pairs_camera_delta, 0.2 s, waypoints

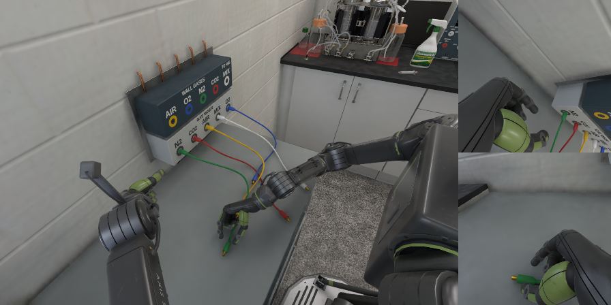R -2 254 704, -28 96 -1, -90 -26 35, 17, tips 15 24 125, 15 69 126, 6 44 74, -10 40 66, -21 39 59. L -181 60 562, 29 -42 86, 77 -43 -47, 17, tips 15 -24 124, 15 -69 125, 7 -43 74, -10 -40 66, -21 -39 59. Base. Camera 694, -4 -75 -66

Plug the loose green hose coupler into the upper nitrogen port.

R: position x=-4 y=+18 z=+3 rotation rx=+0.1 ry=-2.3 rz=-1.2 grip=+1 thumb thumb_x=+0 thumb_y=-1 thumb_z=+0 index index_x=+0 index_y=+0 index_z=+0 middle middle_x=+0 middle_y=+0 middle_z=+0 ring ring_x=+0 ring_y=+0 ring_z=+0 little little_x=+0 little_y=+0 little_z=+1 | L: position x=+0 y=+0 z=+0 thumb thumb_x=+0 thumb_y=+0 thumb_z=+0 index index_x=-1 index_y=+0 index_z=+0 middle middle_x=+0 middle_y=+0 middle_z=+0 ring ring_x=+0 ring_y=+0 ring_z=-1 little little_x=+0 little_y=+0 little_z=+0 | base forward=+0 left=+0 turn_left=+0.0
